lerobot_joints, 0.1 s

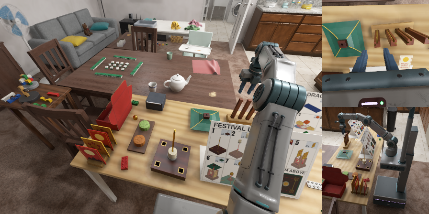R joints 15 52 6 45 -4 85 -14, 717 -137 243, -1 2 -100, 6 -100 -2, 36. Torso joints 509. Base. Camera 4 169 725, 70 16 -69, 23 -97 0
{"j1.pos": 14.6, "j2.pos": 51.7, "j3.pos": 6.3, "j4.pos": 44.6, "j5.pos": -3.8, "j6.pos": 84.5, "j7.pos": -13.7, "grip.pos": 32, "t1.pos": 509.2, "forward.pos": 0.0, "left.pos": 0.0, "turn_left.pos": 0.0}

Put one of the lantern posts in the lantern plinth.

{"j1.pos": 14.7, "j2.pos": 52.1, "j3.pos": 6.2, "j4.pos": 46.7, "j5.pos": -4.0, "j6.pos": 81.9, "j7.pos": -14.1, "grip.pos": 32, "t1.pos": 509.1, "forward.pos": 0.0, "left.pos": 0.0, "turn_left.pos": 0.0}
